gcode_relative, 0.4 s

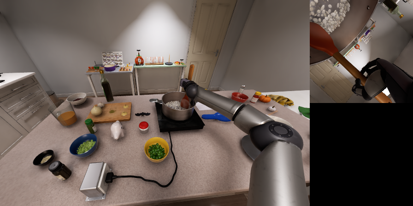R 738 -296 1180, 67 -72 -18, 73 68 -1, 7, tips 15 25 91, 15 52 91, 5 38 53, -8 37 47. Base. Head -6 35. Camera 139 -11 1465, 81 -8 -58, -10 -99 0

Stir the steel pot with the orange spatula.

G91 G1 X-53.0 Y27.2 Z-0.6 A0.0 B0.0 C0.0 S0.0
